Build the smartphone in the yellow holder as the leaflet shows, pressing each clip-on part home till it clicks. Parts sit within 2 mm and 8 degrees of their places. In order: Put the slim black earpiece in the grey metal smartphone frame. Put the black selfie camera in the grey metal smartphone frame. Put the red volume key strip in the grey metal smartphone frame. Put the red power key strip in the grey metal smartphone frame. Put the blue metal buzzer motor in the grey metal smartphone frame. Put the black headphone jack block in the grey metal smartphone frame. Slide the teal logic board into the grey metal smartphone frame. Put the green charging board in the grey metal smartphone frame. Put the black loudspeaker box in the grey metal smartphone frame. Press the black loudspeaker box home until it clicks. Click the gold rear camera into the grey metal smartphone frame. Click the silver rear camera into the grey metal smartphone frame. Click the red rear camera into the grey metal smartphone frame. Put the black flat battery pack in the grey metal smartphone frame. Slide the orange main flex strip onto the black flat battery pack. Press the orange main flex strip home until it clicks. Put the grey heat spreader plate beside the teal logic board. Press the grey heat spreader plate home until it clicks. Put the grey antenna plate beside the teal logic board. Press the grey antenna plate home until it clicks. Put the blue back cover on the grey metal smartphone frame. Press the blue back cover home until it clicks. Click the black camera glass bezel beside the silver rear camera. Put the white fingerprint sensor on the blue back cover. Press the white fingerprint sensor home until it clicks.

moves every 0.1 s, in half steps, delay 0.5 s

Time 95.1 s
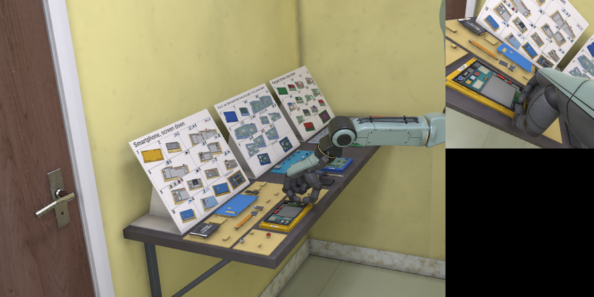C517 R547654615500600500420500559000t522544629i525569630m508553589r487548580e660594600

R500502500500514500500i500501501
hold
Ri499501501
R502504499
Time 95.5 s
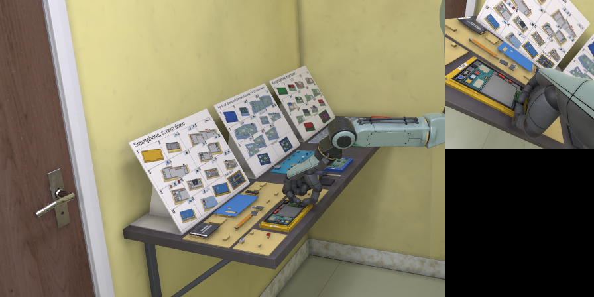C517 R547655615500600500420500559000t522544629i525569630m508553589r487548580e660594600

R502508499
R502512499i499502501
R504514499
R504518499i499502502
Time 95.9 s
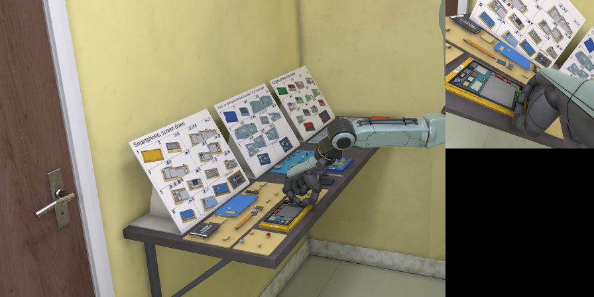C517 R547655615500600500423500564000t522544629i525569630m508553589r487548580e659594600

R504520499t500499501
R504520501
R502518501t500500501i500499500m500500499r500500499
R502512499t500502500i500497499m500500496r500500496
